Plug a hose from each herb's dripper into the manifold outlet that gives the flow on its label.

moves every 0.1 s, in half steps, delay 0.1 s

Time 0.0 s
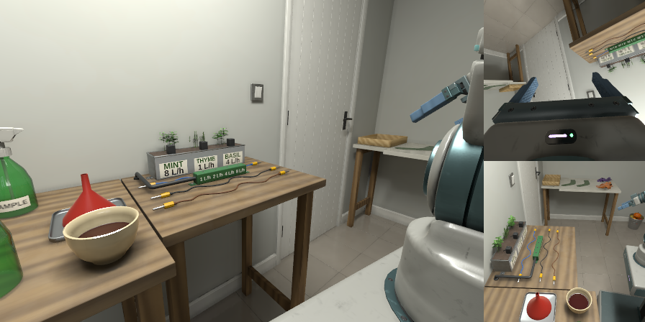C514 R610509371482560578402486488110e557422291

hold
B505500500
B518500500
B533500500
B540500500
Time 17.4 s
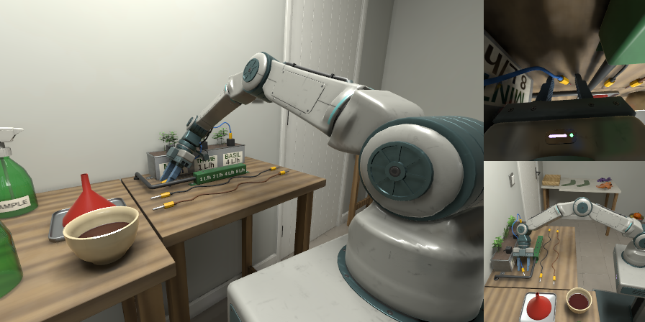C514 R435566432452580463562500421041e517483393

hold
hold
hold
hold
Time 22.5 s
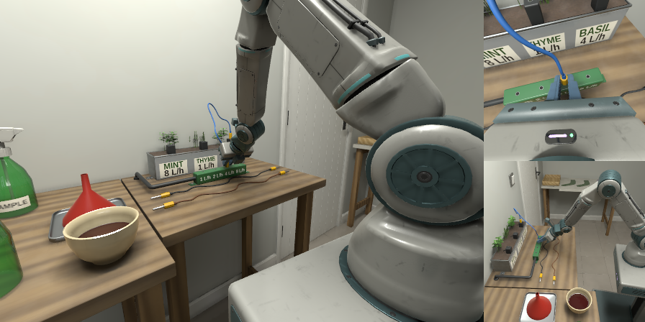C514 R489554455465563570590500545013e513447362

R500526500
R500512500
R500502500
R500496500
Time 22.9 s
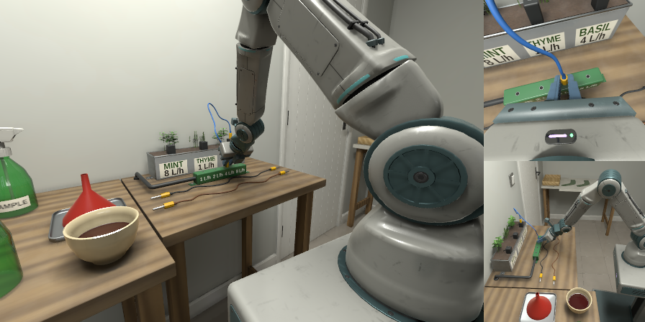C514 R489554455466565568590499544013e515446361

hold
hold
hold
R500496500500500500515
R502494494500500500514
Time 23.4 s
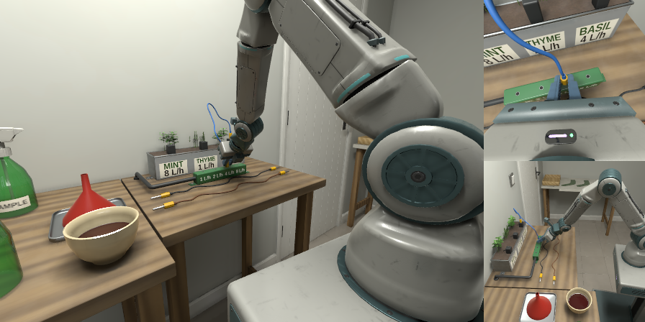C514 R489554455467566568590499544013e515445361

R509476469498500499500e512474472
R515462442491504502500e529456450
R502468430476514505500
R486486429458524508500
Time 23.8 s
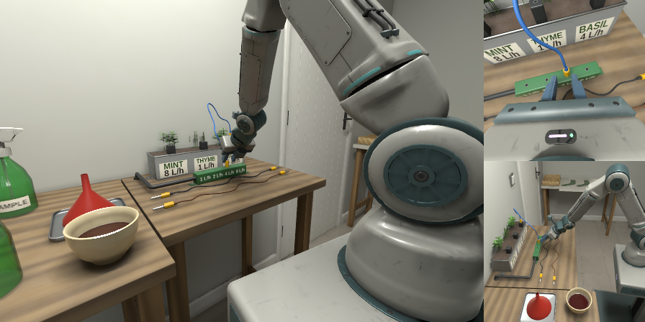C514 R490548446468568565591503542027e518440355

R478498439452528509500
R479500450453530509500
R477502451453530511500e560498530
R474504448450528512500e545506532
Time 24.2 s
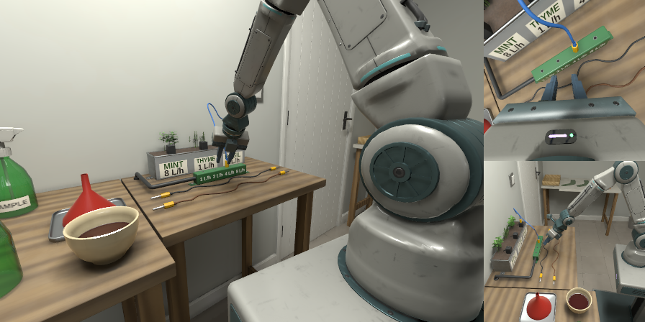C514 R486547434474585545596520518027e534434355

R470504447449528512500e534510533
R472502452449530512500
R472502454449530512500
R472502452449530512500
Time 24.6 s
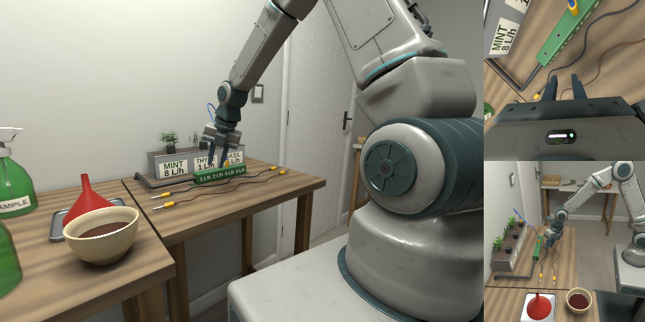C514 R480547423473595517595529487027e541436361

R470500452449530512500
R470500454449530512500
R470500454449530512500
R469500451450530512500
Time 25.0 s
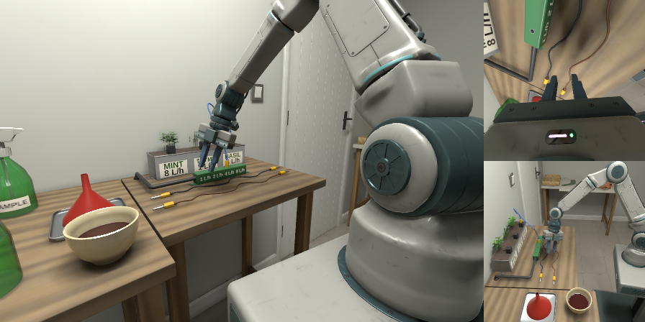C514 R473548413465593487585526455027e543440368

R467500451450530512500
R465502448450530512500
R466508452455528510500
R469514457462522510500
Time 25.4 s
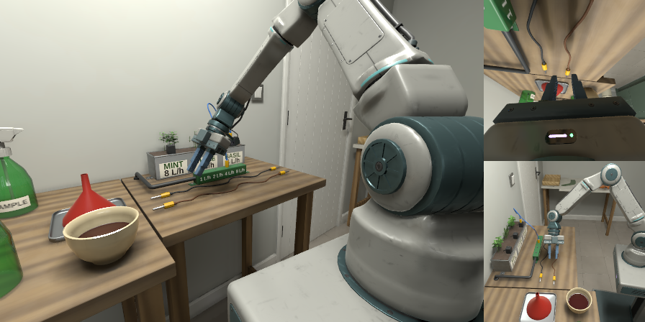C514 R466548402452580465570511429027e545445375

R473520465473516507500
R482528476484510504500e506528529
R489522486493504502500e504522522
R497512497498502501500e501510511
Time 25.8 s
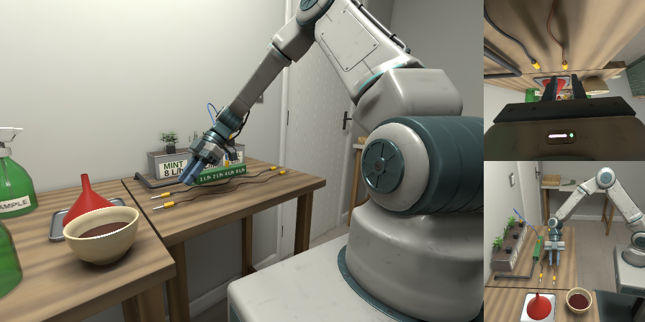C514 R461553395444571457562500421027e546451382

hold
hold
hold
R481528480
R463556464
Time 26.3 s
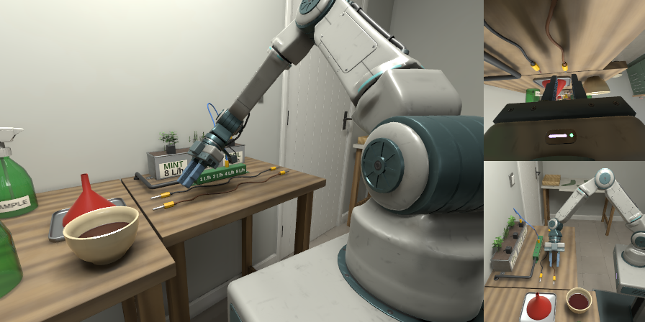C514 R460554395444571457561500421027e545453384

R463556468
R478538481
R490522491
R493512496
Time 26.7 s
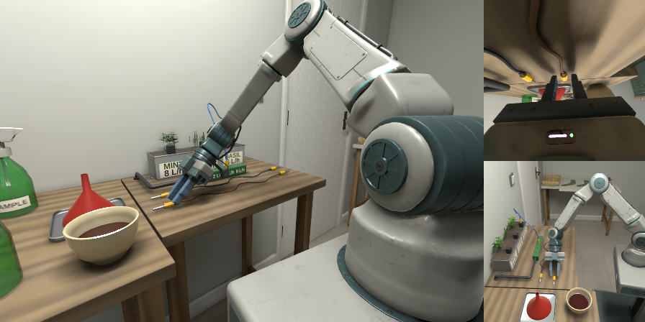C514 R454564389444571457561500421027e541458387

hold
hold
R499500498500500500473
hold
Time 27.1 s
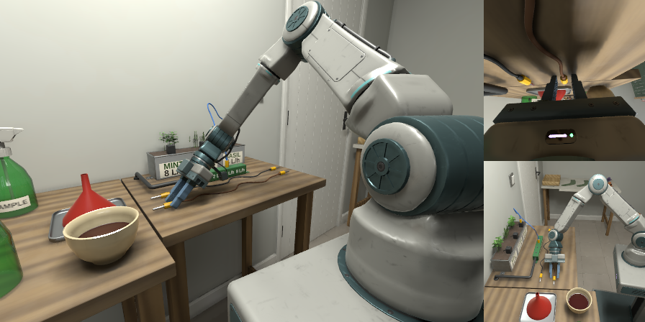C514 R453565388444571457561500421027e540459388

R500500500
hold
hold
hold
R508466509506496500500
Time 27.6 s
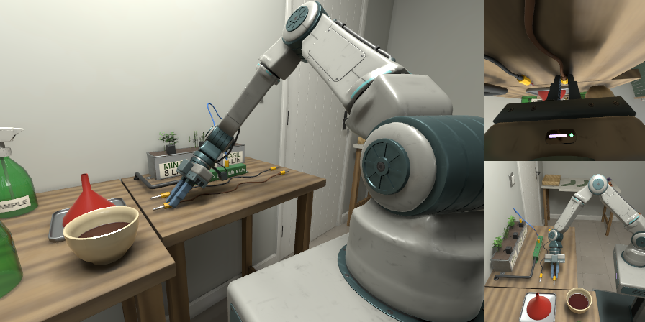C514 R453565388444571457561500421013e540459388

R517436520518490497500
R524436532533480493500
R522454544545470488500
R520468552550466488500
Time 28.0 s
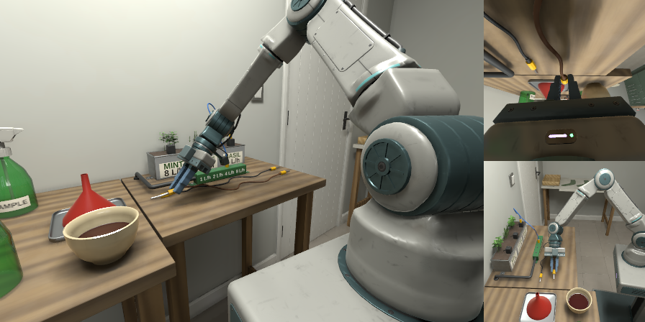C514 R456555392449577462567509427013e540450380

R518476551551466488500
R516480551554466487500
R516482551554466487500
R515482548553466489500
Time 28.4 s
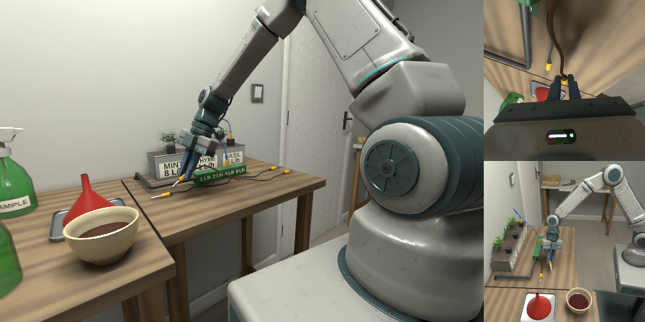C514 R460550403464592484585525454013e536442369

R515482548553466489500
R514480550553466489500
R514480550551468488500
R514478552552468486500
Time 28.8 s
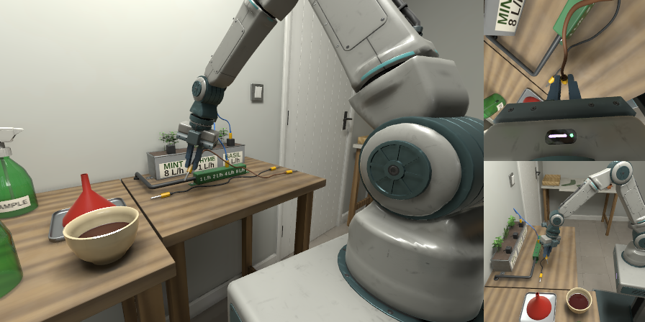C514 R464546414473595514595529489013e533436359

R512476551554468487500
R511476555553466489500
R512478558551468490500
R513486556545472490500
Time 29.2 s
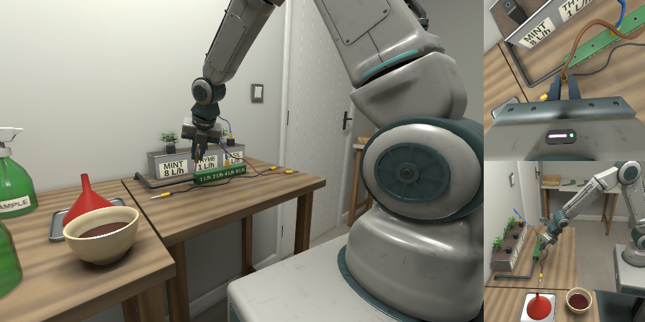C514 R466541426474586544596517523013e528433350

R509492548536478492500
R505504541527484493500
R502516534518490495500
R501518523511494497500
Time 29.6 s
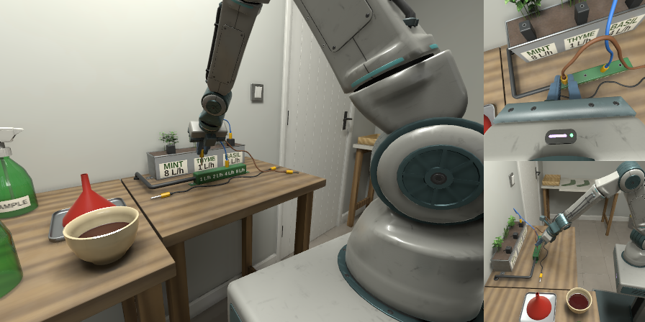C514 R468539436469573560590503543013e514436342

R501512511
R502506501
hold
hold
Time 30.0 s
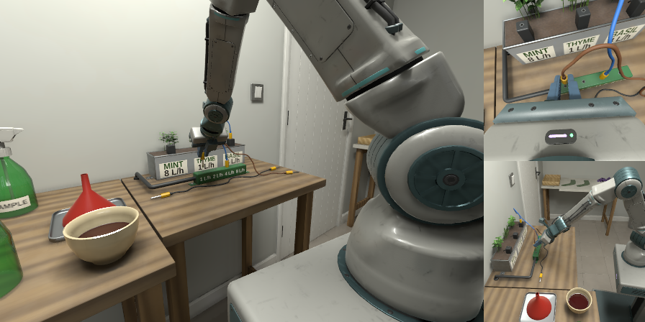C514 R468542439468571563589499546013e507440341

hold
hold
hold
hold
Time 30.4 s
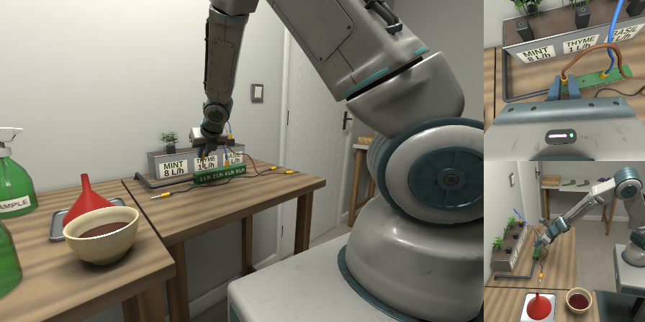C514 R468542439468571563589499545013e507440341

R498510499
R498520499
R498522499
R498516499
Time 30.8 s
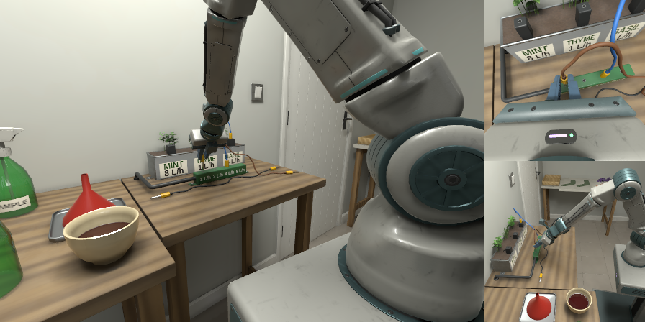C514 R468545439468571563589499545013e505441341

R502516501
R500516500
hold
R500502500
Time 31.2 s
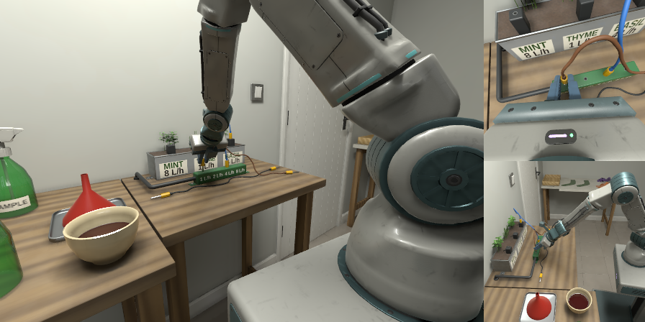C514 R468548439468571563589499545013e501444341

R500502500
hold
R500504500
R500516500
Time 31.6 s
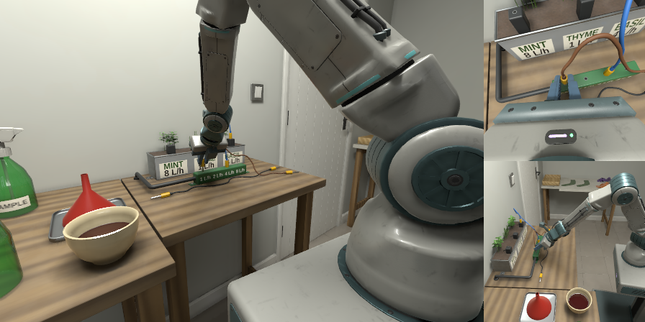C514 R468548439468571563589499545013e501444341

R500530500
R500542500
R500544500
R501552498
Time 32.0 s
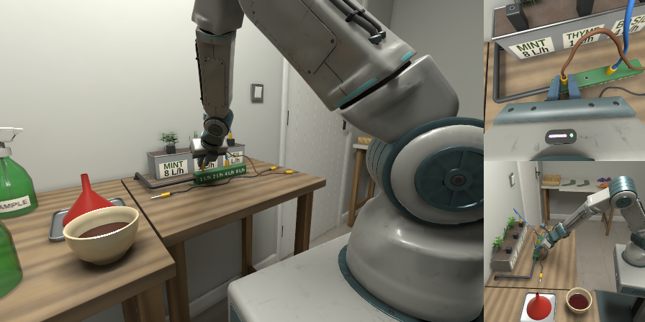C514 R468551439467569565589500545013e497447341

R501558498
R501542498
hold
hold
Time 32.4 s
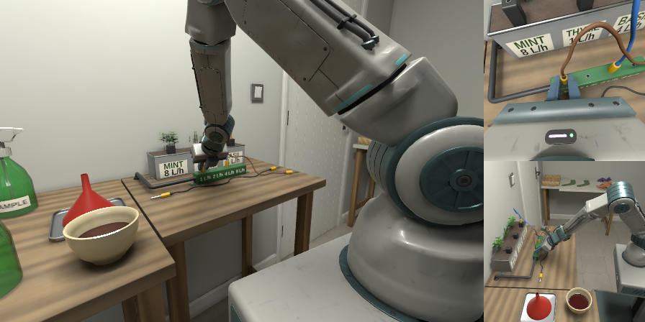C514 R468554439467568566589500545014e493450340

hold
R501524498
R500510500
R500502500
R500496500
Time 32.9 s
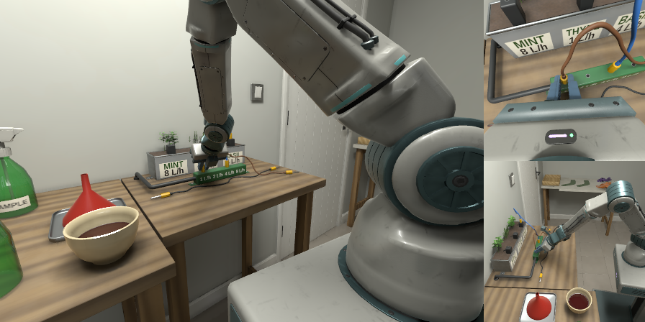C514 R468554439468569565589500545013e495449341

R500494500
hold
hold
R500496500500500500515
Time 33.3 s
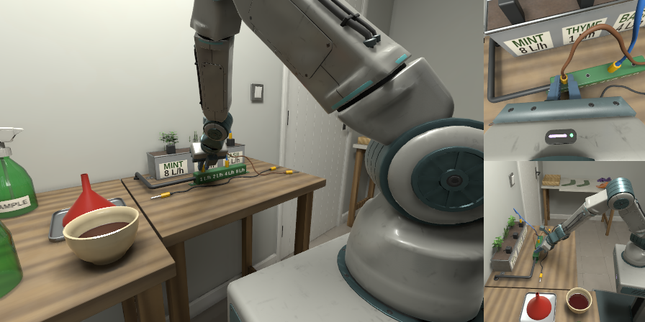C514 R468554439469571563589499545013e497448342

R504494495500500500514
R524476474501498496500
R551460455499496489500
R582464455496488472500
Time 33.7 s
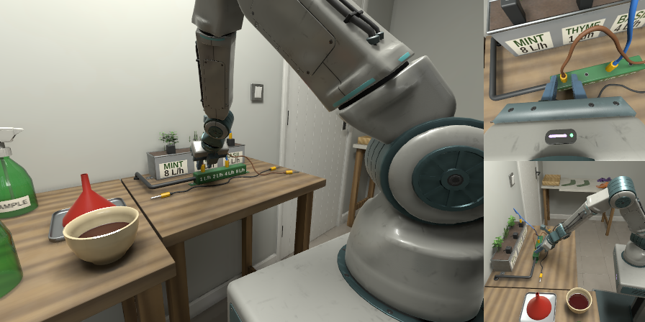C514 R470552437469571563589498546027e499445340

R604484472493480454500
R597498489492480450500
R580500497493484454500
R571500500490484455500
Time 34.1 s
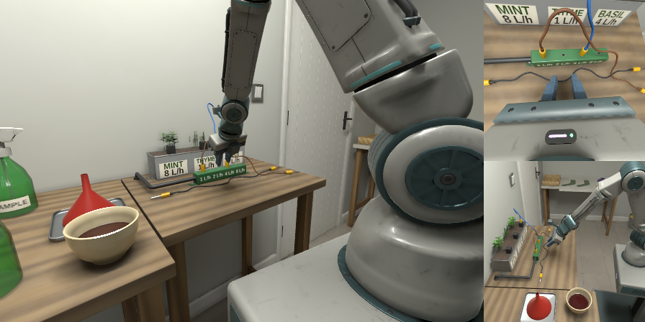C514 R489547430483580557579477556027e517434340

R576502506486482450500
R583502510481482444500
R581504514475482445500
R577504523470482445500
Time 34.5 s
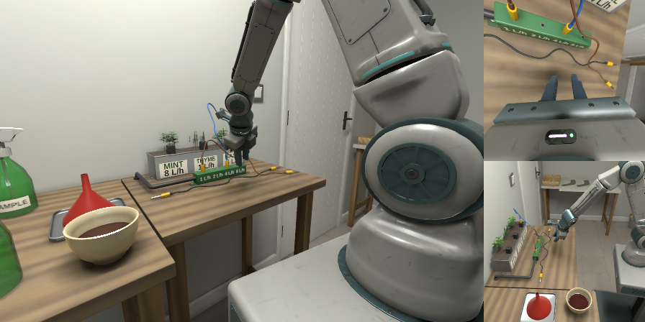C514 R506547431507587548558457569027e531432349

R572504532468480447500
R566502538465480450500
R562500543462480453500
R561502549459478455500
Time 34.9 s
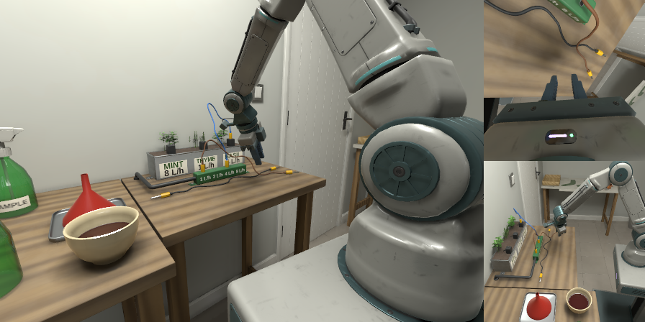C514 R523547439540588527526461588027e531440365

R556504556459476456500
R551506561460476459500
R548510562462476466500
R543518559469478472500
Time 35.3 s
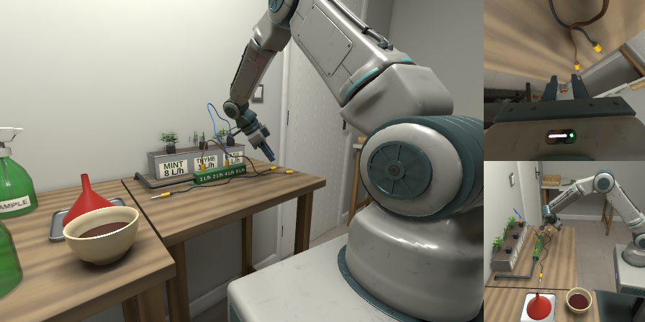C514 R535548451562578510501486599027e528455380

R533526543480486482500
R521530529490492491500
R511520514
R503508503501498498500
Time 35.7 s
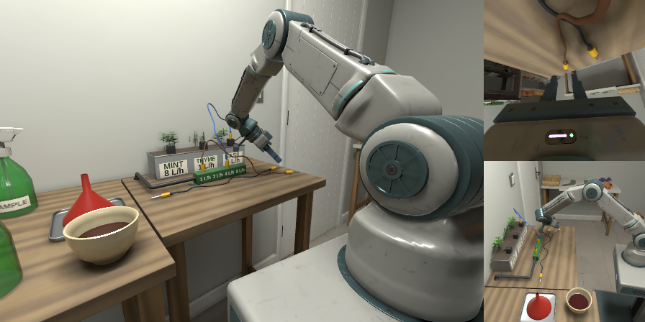C514 R541554459570571506491501600027e528464387

hold
R498500499500500500500
hold
hold
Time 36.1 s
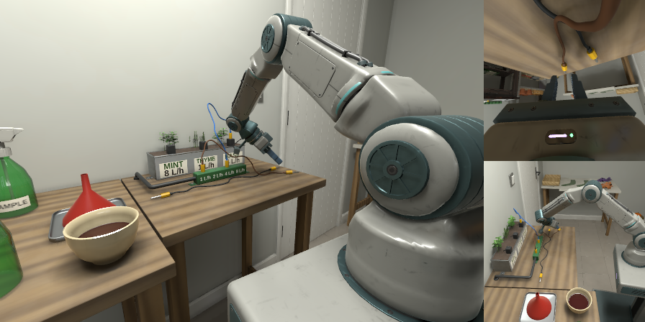C514 R541554460570571507490500600027e527464387

R504504501
R526526504
R546548505
R543550504501498502500
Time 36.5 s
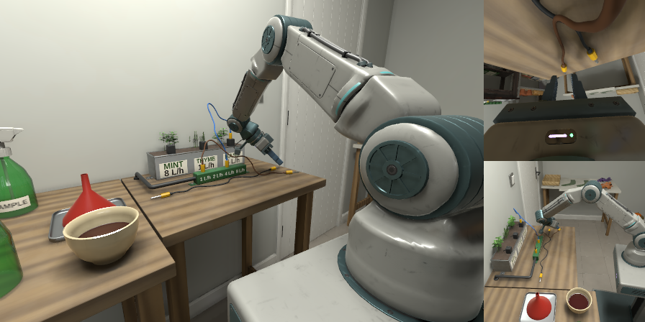C514 R543556460570571507490500600027e528465388

R527538502
R515520500500500500500
R508512502
R504506501
